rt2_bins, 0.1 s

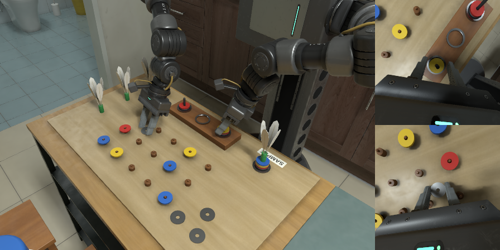R 633 -60 24, 42 0 -91, 0 -100 0, 36. L 457 116 64, 21 -37 -91, -87 -50 0, 50. Base. Camera 969 605 648, -47 -61 -64, -80 61 0

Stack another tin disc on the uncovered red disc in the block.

0 128 128 136 128 128 128 179 128 128 135 128 128 128 140 128 128 128
